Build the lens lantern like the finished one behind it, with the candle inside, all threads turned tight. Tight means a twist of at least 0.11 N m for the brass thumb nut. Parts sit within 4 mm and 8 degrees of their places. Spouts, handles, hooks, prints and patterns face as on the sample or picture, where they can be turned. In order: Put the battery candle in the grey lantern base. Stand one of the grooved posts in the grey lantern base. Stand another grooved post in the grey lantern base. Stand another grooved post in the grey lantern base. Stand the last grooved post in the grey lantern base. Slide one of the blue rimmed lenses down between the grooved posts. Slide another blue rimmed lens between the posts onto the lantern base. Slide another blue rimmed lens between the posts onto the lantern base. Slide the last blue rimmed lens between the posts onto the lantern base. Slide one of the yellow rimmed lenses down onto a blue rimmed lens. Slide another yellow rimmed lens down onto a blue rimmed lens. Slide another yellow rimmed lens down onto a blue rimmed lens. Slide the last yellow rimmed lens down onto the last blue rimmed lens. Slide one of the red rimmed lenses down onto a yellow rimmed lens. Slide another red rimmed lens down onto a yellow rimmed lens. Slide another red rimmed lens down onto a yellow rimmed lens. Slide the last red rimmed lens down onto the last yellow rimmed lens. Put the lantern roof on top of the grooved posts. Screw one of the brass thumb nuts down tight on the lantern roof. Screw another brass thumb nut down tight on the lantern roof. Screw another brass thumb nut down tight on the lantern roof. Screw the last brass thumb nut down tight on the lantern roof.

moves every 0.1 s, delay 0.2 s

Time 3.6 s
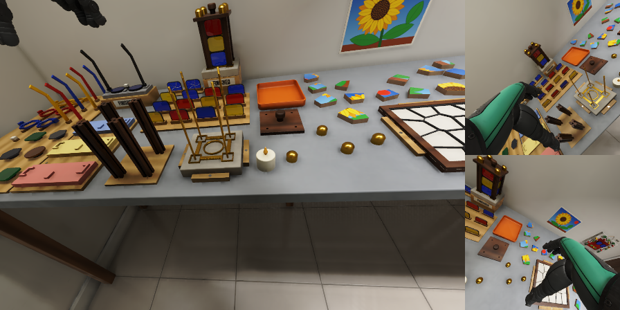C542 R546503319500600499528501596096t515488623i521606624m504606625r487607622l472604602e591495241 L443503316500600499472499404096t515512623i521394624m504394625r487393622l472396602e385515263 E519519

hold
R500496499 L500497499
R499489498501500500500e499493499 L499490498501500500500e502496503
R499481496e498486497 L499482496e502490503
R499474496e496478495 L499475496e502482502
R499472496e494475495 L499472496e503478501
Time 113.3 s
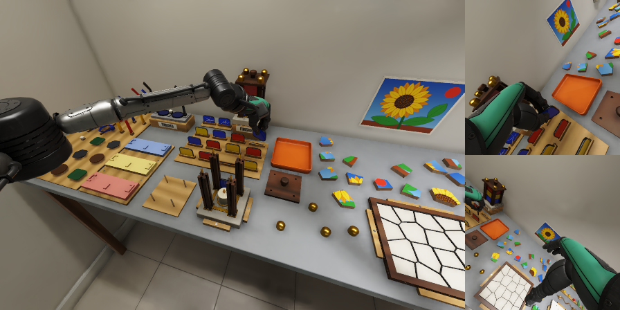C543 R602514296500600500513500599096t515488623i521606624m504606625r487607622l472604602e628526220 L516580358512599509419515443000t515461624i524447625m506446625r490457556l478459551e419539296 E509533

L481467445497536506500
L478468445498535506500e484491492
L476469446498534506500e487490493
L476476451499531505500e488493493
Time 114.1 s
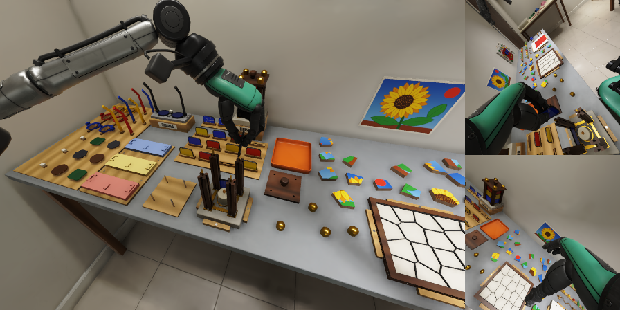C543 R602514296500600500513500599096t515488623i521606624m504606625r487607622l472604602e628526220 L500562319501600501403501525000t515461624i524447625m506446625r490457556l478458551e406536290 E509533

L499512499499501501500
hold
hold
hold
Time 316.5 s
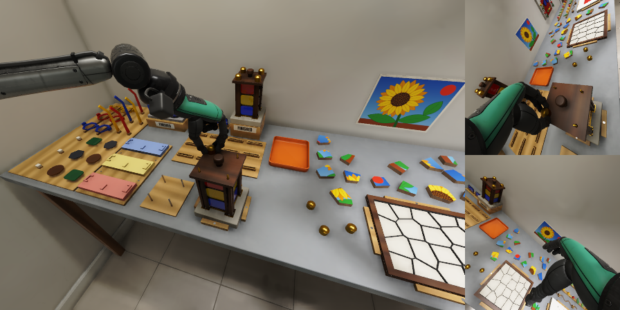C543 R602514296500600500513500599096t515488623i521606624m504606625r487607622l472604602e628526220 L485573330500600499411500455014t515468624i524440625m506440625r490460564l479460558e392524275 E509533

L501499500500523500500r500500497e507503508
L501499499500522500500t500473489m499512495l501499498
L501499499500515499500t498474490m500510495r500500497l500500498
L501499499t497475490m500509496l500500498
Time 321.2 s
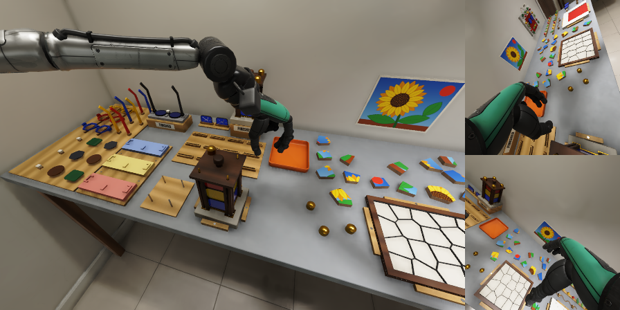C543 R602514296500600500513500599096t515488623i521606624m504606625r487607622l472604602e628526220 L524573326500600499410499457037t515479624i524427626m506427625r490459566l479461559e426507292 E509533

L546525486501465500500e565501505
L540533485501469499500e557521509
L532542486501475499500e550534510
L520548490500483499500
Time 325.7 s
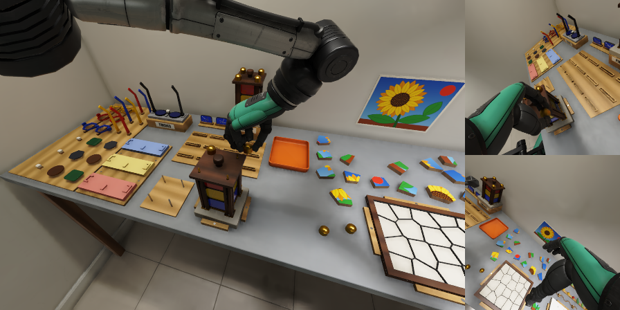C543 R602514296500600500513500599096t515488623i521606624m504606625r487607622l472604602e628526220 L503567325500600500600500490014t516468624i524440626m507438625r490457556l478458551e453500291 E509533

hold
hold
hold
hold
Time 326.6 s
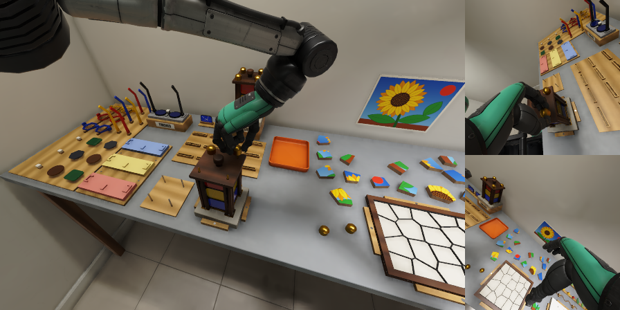C543 R602514296500600500513500599096t515488623i521606624m504606625r487607622l472604602e628526220 L501569325500600500600500502014t516468624i524440626m507438625r490457556l478458551e453501291 E509533

L500506500
hold
hold
hold
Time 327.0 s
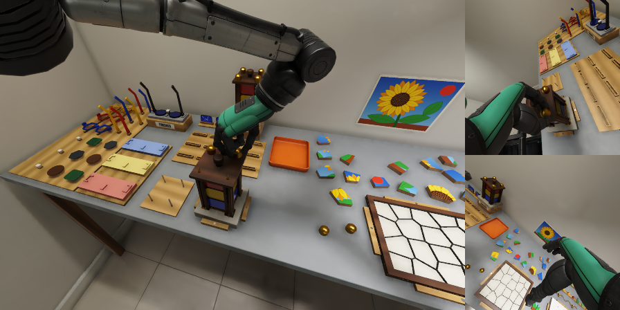C543 R602514296500600500513500599096t515488623i521606624m504606625r487607622l472604602e628526220 L501571324500600500600500502014t516468624i524440626m507438625r490457556l478458551e453502292 E509533

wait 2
L500502500
L500505500500502500500t500491498i499506498m499507497
L500505499500513500500
L501502499500527500500
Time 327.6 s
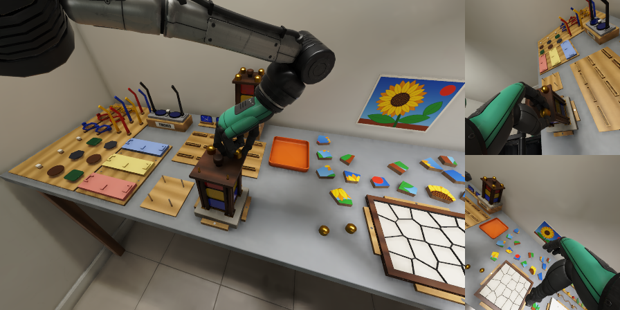C543 R602514296500600500513500599096t515488623i521606624m504606625r487607622l472604602e628526220 L501572325500600500600500502014t516468624i524440626m507438625r490457556l478458551e453503292 E509533

L501501499500544500500e480489495
L501501499500555500500
L501501499500561500500e460487491
L501501499500562500500
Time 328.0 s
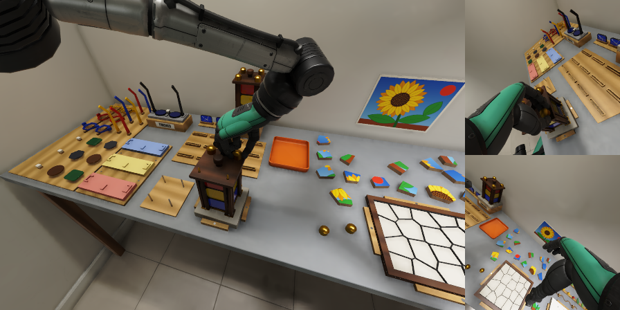C543 R602514296500600500513500599096t515488623i521606624m504606625r487607622l472604602e628526220 L501573325500600500587500450014t516469624i524441625m506439625r490457556l478458551e445499290 E509533

L500501498500563500500
L500501498500563500500e441508489
L499501498500562500500
L499501498500561500500
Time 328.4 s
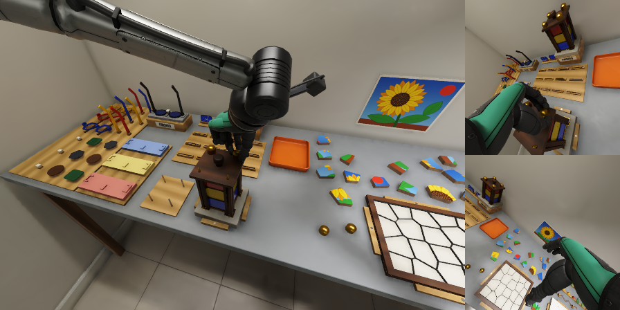C543 R602514296500600500513500599096t515488623i521606624m504606625r487607622l472604602e628526220 L501573325500600500518500402014t516469624i524441625m506439625r490457556l478458551e425498286 E509533

L499501499500557499500e452525488
L499501499500552499500
L499500499500548499500
L499500500500546499500
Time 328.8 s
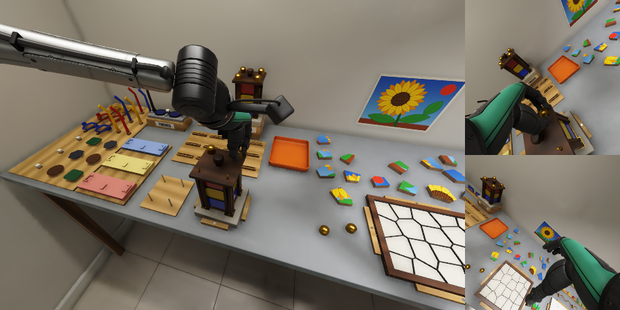C543 R602514296500600500513500599096t515488623i521606624m504606625r487607622l472604602e628526220 L501573324499600500442499419014t516469624i524441625m506439625r490457556l478458551e406507281 E509533

L499500500500544499500e489534506
Re500500500 L499500500500546500500e496546513
L499501500500550500500e506554519
L499501501499554500500
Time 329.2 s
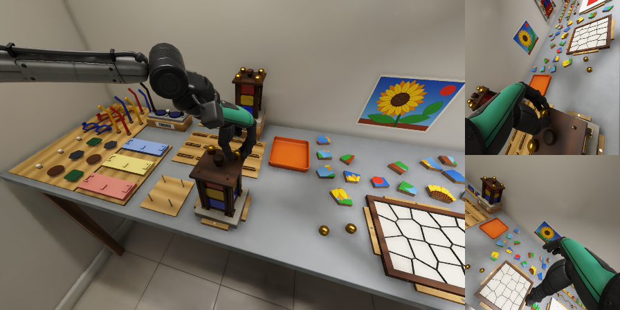C543 R602514296500600500513500599096t515488623i521606624m504606625r487607622l472604602e628526220 L501573324499600500408499461014t516469624i524441625m506439625r490457556l478458551e401521283 E509533

L499501501499558500500
L499500501500562500500
L499501501500563500500e549507523
L500501501500563500500e556498521
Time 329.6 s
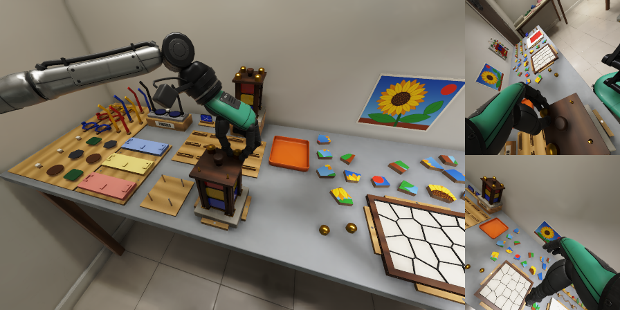C543 R602513296500600500513500599096t515488623i521606624m504606625r487607622l472604602e628526220 L500572324500600499412500547014t516469624i524441625m506439625r490457556l478458551e412533293 E509533

L500501501501562500500t499490497i499504499m500506498
L501501501501561501500e557493512
L501501500501560502500e552482506
L501500500501556502500e546463499
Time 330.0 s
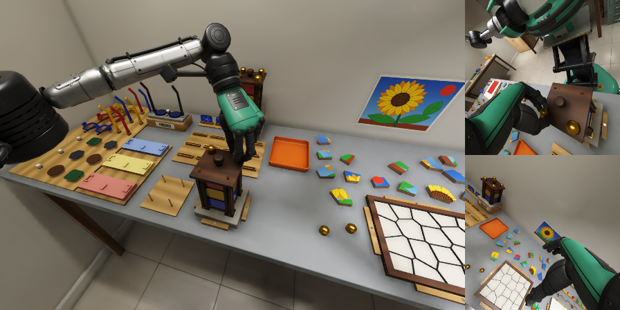C543 R602514296500600500513500599096t515488623i521606624m504606625r487607622l472604602e628526220 L500572324502600499468502595014t516469624i524441625m506439625r490457556l478458551e433533300 E509533

L501500500501548501500e538456494
L500500500501536501500e527464492
L500500500501521501500
hold
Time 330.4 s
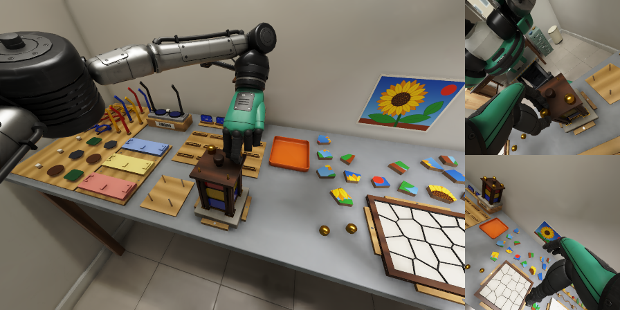C543 R602514296500600500513500599096t515488623i521606624m504606625r487607622l472604602e628526220 L500572324501600498543501590014t517469624i524441626m506440625r490457556l478458551e448519299 E509533

Lt497489497m500504498
L500500500
hold
hold
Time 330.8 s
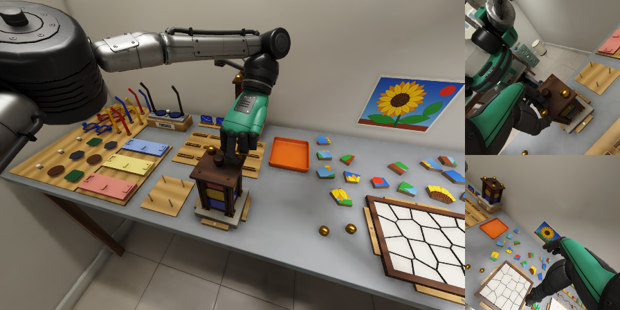C543 R602514296500600500513500599096t515488623i521606624m504606625r487607622l472604602e628526220 L500573324501600497549502587014t516469624i524441625m506440625r490457556l478458551e449518299 E509533

L501496499t498493498i499503499m500503499e503492498
L501492499502498501500t499498500i500501500m500501500e503488497
L502489499502487501500t500501500i500499500m500499500e498491498
L501488499501472501500t500501500i500499500m500499500e489493500
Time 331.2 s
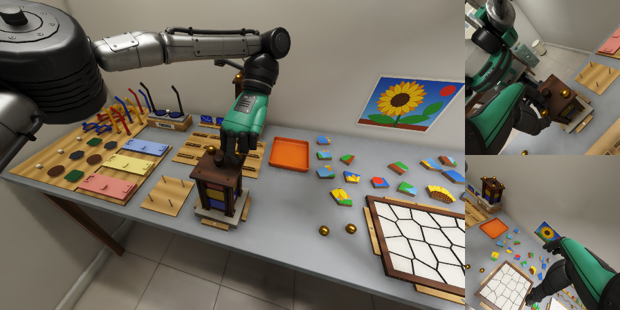C543 R602514296500600500513500599096t515488623i521606624m504606625r487607622l472604602e628526220 L501571324501600498549502587015t516470625i524441626m506439625r490457556l478458551e450516298 E509533

L500493500501456501500t500502500i499499500m500497500e476497500
L498497502501445501500t500504500i500495500m500496500r500501501l500501501e463498499
L498499502500439500500t499502500i500494500m500496500r500503503l500500503e449507498
L498499501500438500500r500502506l500501503e441515495
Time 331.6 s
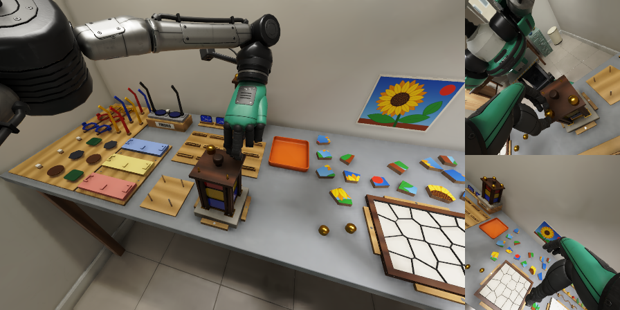C543 R602514296500600500513500599096t515488623i521606624m504606625r487607622l472604602e628526220 L501569324500600499498501600020t516472625i524438626m506436625r490458556l478458551e441515298 E509533

L498501500500437500500l501502506
L499498501500437500500r500500503
L499499499500437499500r500500502l500500503
L499499499501438499500r500500502l500500502e456482471
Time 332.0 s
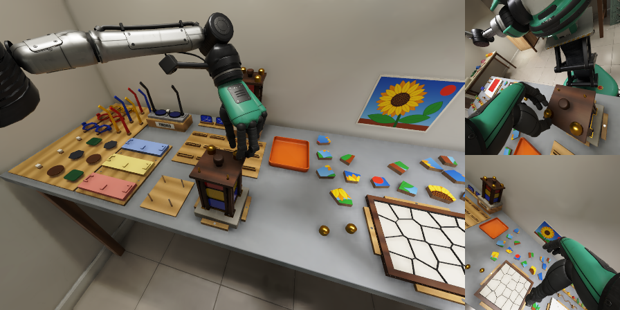C543 R602514296500600500513500599096t515488623i521606624m504606625r487607622l472604602e628526220 L501569324499600499422500563025t515473625i524434626m506434625r490460562l479461557e419518293 E509533

L499499499501442500500r500500502
L500499500501446500500r500500502
L500499500501450499500r500500502e494461474
L500499499501455499500
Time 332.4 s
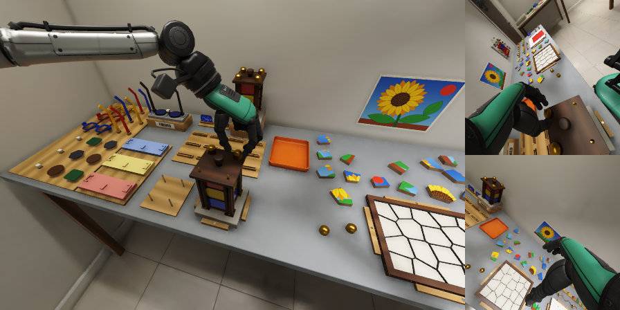C543 R602514296500600500513500599096t515488623i521606624m504606625r487607622l472604602e628526220 L501569324499600499401499486025t515473625i524434626m506434625r490460565l478461559e405510282 E509533

L500499499501458500500
L500499499500459500500e527454480
L500500499500460500500e524470488
L500500499500461500500e517489500
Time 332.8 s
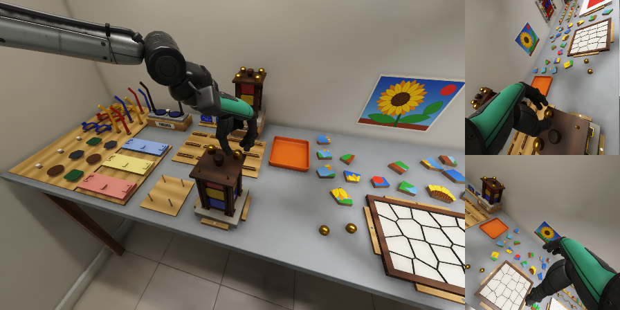C543 R602514296500600500513500599096t515488623i521606624m504606625r487607622l472604602e628526220 L500569325500600499423499437025t515473625i524434626m506434625r490460566l478461559e411491273 E509533

L500501500500457500500e516503513
L501499501500448500500e523510523
L501499501500441500500
L501500500500438500500
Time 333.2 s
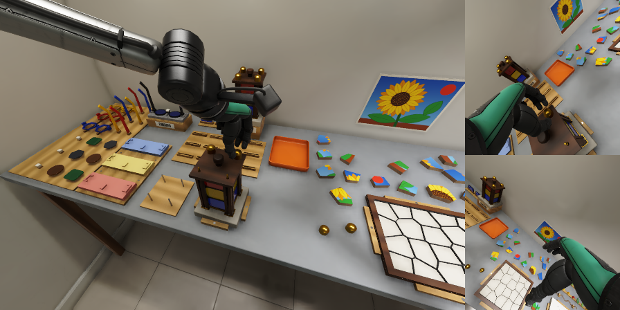C543 R602514296500600500513500599096t515488623i521606624m504606625r487607622l472604602e628526220 L500569325500600500481500402025t515473625i524434626m506434625r490460566l478461559e419490277 E509533

L502499500500438500500
L501500499499437500500
L501500499499437500500e549513516
L500501499499437501500
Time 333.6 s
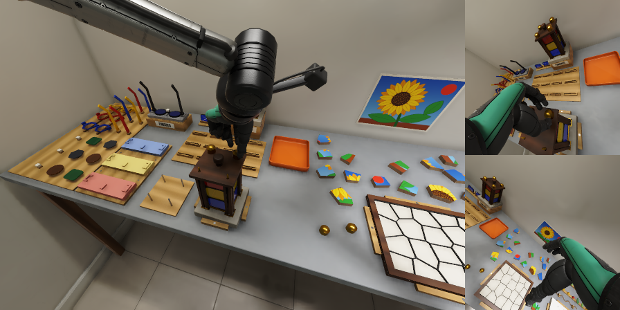C543 R602513296500600500513500599096t515488623i521606624m504606625r487607622l472604602e628526220 L500568325501600501552500415025t515473625i524434626m506434625r490460566l478461559e439489282 E509533

L500502499499443501500
L500504499499453500500
L500506499499468500500e516512506
L499507499499484500500e509506503
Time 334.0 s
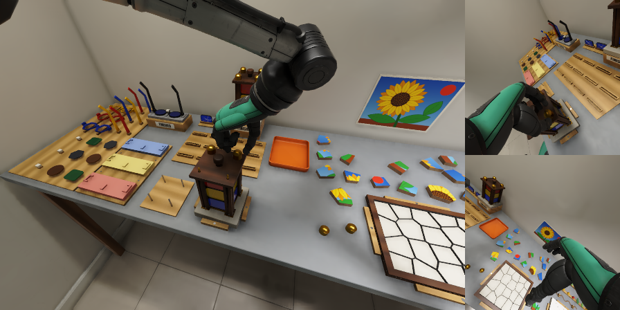C543 R602514296500600500513500599096t515488623i521606624m504606625r487607622l472604602e628526220 L501569324499600500598501481025t515473625i524434626m506434625r490460566l478461559e453496288 E509533

L499506499
Lm500498501
Lm500498501
hold
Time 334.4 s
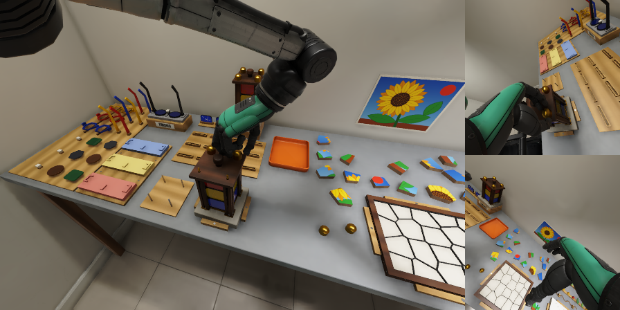C543 R602514296500600500513500599096t515488623i521606624m504606625r487607622l472604602e628526220 L501571324499600500600501502024t515473625i524434626m506435624r490460566l478461559e456498289 E509533

Lm500497502
Lt500497500i500504500m500500501
L499503499t500494500i500507500m500504501
L499504499m500505500
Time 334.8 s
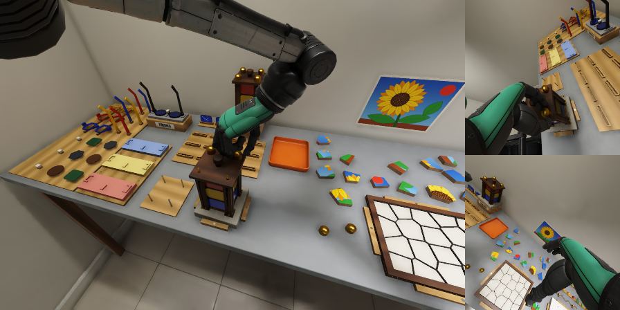C543 R602514296500600500513500599096t515488623i521606624m504606625r487607622l472604602e628526220 L501571324499600499600501502021t515472625i524436626m507436625r490460566l478461559e456498289 E509533

Lt500497500m500504500
L500502499500502499500t501489497i499506498m499504498r500500499
L500502499500512499500t502479492i498510496m499508495r500500497l501500497
L500501499500526500500t502477491i498511496m499509495
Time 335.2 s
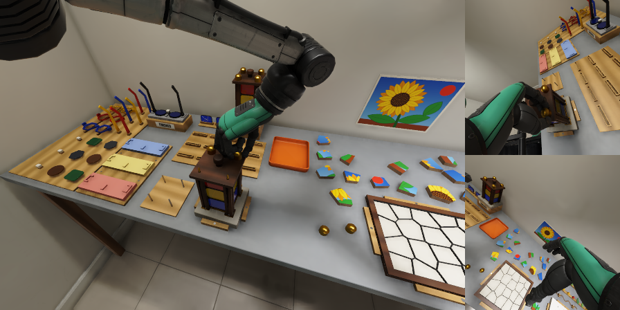C543 R602514296500600500513500599096t515488623i521606624m504606625r487607622l472604602e628526220 L501572324499600499600501501016t515470625i524440626m507439626r490460566l478461559e456498289 E509533

L500501500500542500500t502478492r500500497
L500500500500554500500t501477492i497512496m500509497r500500497l501500498e466492497
L500500500500561499500t501477491m500510496l501500498
L500500500500562499500r500500497l500500498
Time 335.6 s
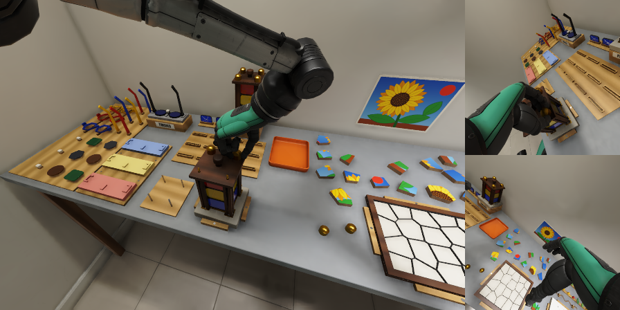C543 R602514296500600500513500599096t515488623i521606624m504606625r487607622l472604602e628526220 L500573324499600500587500452013t516468624i524440625m506440624r490460562l479461556e447495288 E509533

L500500500500562500500t501478492l500500498
L500500500501562500500t501479493i498512496m499509497r500499497l500500498e441509491
L499500500500562500500t501480493i498511496l500499498
L499500500500561500500t501480493m500508497e443522488
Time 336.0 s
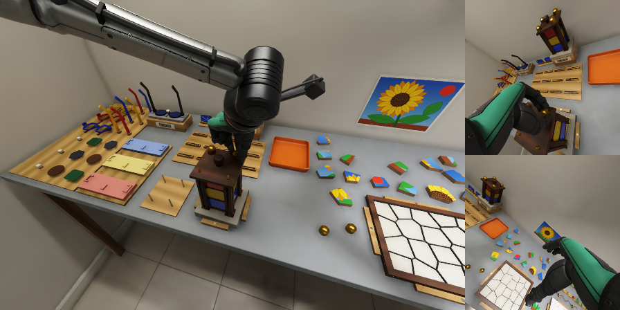C543 R602514296500600500513500599096t515488623i521606624m504606625r487607622l472604602e628526220 L501573325500600500519500402013t516468624i524440626m506440625r490460559l479461553e426496285 E509533

L499500500500556500500t500482494i498510497r500499499l500499499
L499500500500551499500t500483494m500507497l500499499
L500500500500548499500t500483495i499509497r499499499
L500500500500546499500t500484495m500507497r499499499l500499499
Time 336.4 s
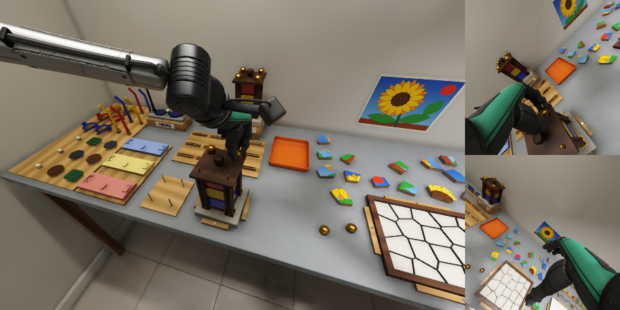C543 R602514296500600500513500599096t515488623i521606624m504606625r487607622l472604602e628526220 L500572325499600500443499417014t516468624i524440626m506439625r490459557l478459552e407505280 E509533

L500500501499544500500e488537508
Re500500501 L501500501499546500500t500484495r500498499e496549515
L500500501500550500500e505553519
L500500500500554500500t500485495i498507498m500506498
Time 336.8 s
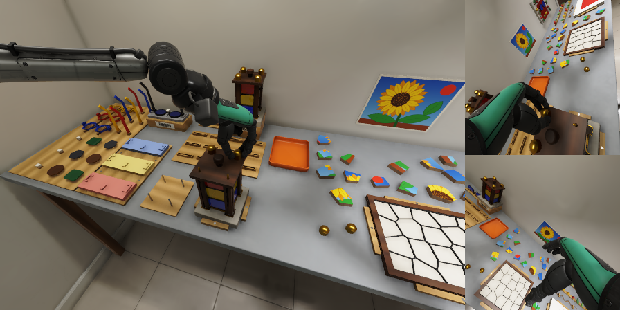C543 R602514296500600500513500599096t515488623i521606624m504606625r487607622l472604602e628526220 L501572324499600499403499476014t515469624i524441626m506440625r490457556l478458551e402520283 E509533

L500501500500558500500
L501500500500561500500t500485495i498508497
L501500500500563500500e551507525
L501501500500563501500e557499522
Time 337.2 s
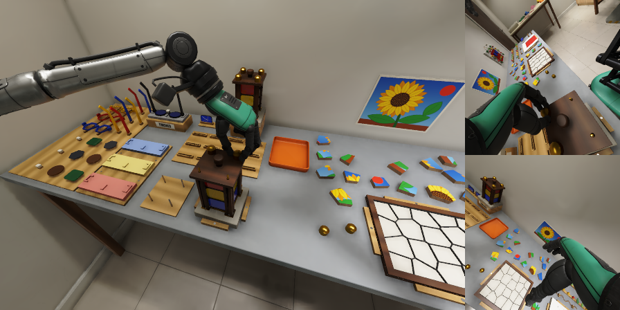C543 R602514296500600500513500599096t515488623i521606624m504606625r487607622l472604602e628526220 L500572324501600499416501554014t515468624i524440626m507439625r490457556l478458551e412533292 E509533

L501500500500563501500t500483495i498509497m499507497e559493517
L501500499500562501500t500483494m499508497
L502500499501559501500t500482494i498510497e552491507
L502500499501556502500e546472500
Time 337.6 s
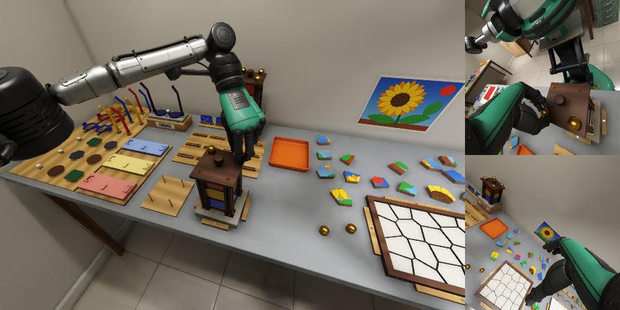C543 R602514296500600500513500599096t515488623i521606624m504606625r487607622l472604602e628526220 L500572325502600499476502597014t515468624i524440625m506440625r490457556l478458551e433532300 E509533

L501500499502548502500e537456494
L500500499501539502500e530458491
L500500499501524501500
Lt499483495i498509497m500505498
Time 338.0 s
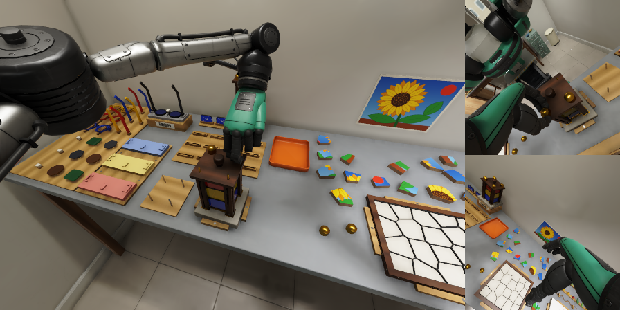C543 R602514296500600500513500599096t515488623i521606624m504606625r487607622l472604602e628526220 L501572324501600498541501591013t516469624i524440626m506440625r490457556l478458551e448519299 E509533

hold
hold
L500500499501500502500
Lt498484495i499508497
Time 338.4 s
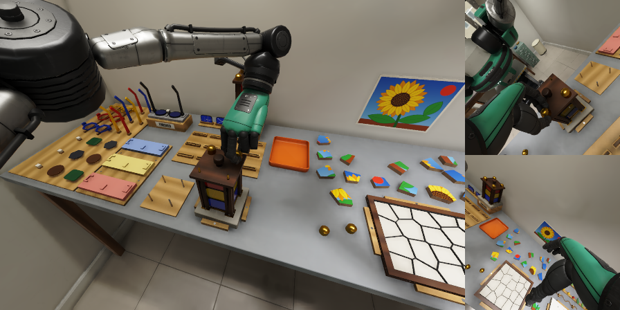C543 R602514296500600500513500599096t515488623i521606624m504606625r487607622l472604602e628526220 L501572324502600498549501587014t516469624i524440626m506440625r490457556l478458551e449517298 E509533

hold
L500498499t499491498i499504499m500503499
L500495499t500499500i499500500m500501500e503492498
L501492500501494501500t500501500i500499500m500499500e502490497
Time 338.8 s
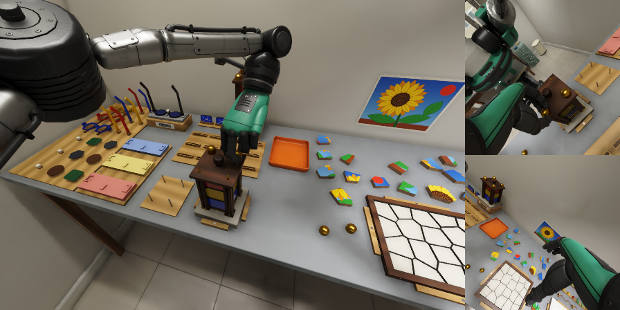C543 R602514296500600500513500599096t515488623i521606624m504606625r487607622l472604602e628526220 L501572324501600498549501587015t515470625i524440626m506440625r490457556l478458551e450517298 E509533

L501490500501482501500t500501500i500498500m500498500
L500490500501466501500t500501500i500498500m500498500
L498495501500451500500t500503500i500497500m500497500e470497500
L498498501500442500500i500495500m500495500r500501502l500501501e458499499
